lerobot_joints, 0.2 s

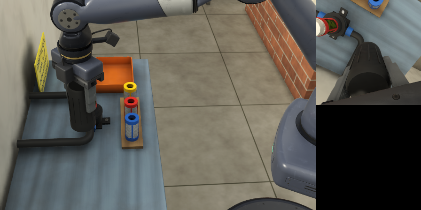R joints -26 55 44 0 81 -47, 610 271 999, 1 0 -100, -96 28 -1, 54. Torso joints 517. Camera 213 832 1569, 27 -71 -65, -92 -39 4
{"j1.pos": -26.4, "j2.pos": 55.3, "j3.pos": 43.5, "j4.pos": -0.4, "j5.pos": 80.7, "j6.pos": -47.2, "grip.pos": 49, "t1.pos": 517.3}

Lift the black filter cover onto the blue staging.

{"j1.pos": -29.8, "j2.pos": 57.6, "j3.pos": 45.6, "j4.pos": -0.2, "j5.pos": 76.3, "j6.pos": -24.8, "grip.pos": 40, "t1.pos": 517.3}
